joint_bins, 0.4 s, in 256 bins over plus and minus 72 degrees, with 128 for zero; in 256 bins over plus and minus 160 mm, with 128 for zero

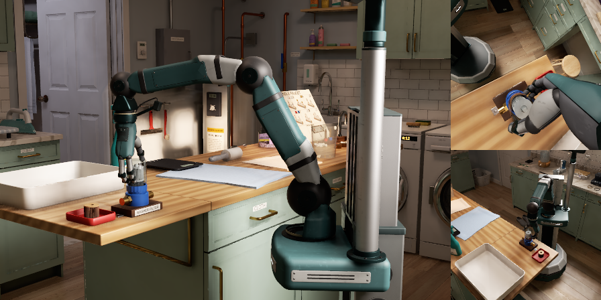R joints 10 20 81 79 -86, 534 -115 125, -15 -58 -80, 20 77 -60, 68, tips 16 6 125, 21 89 125, 4 90 125. Torso joints 479. Base. Camera 187 1521 425, 6 -99 -15, -100 -6 0

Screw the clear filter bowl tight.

132 134 119 131 198 142 128 128 128 128 128 128 128 128 128 128 128 128 128
